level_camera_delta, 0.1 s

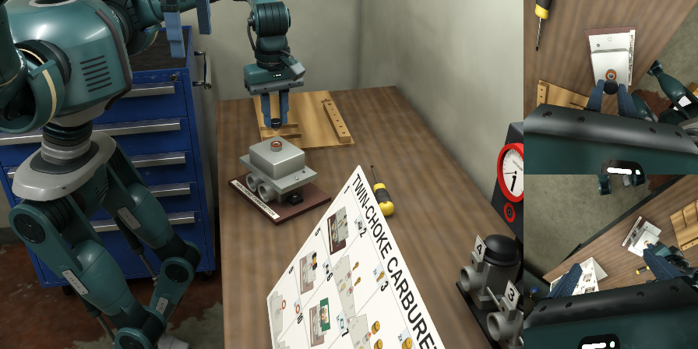R -130 263 842, 0 100 0, 26 0 96, 110. L 4 482 967, 1 100 1, -95 1 -30, 24. Base. Camera 674, -3 54 84, 100 5 0

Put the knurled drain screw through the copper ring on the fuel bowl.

R500500500 L499507499500500500476 B500500500
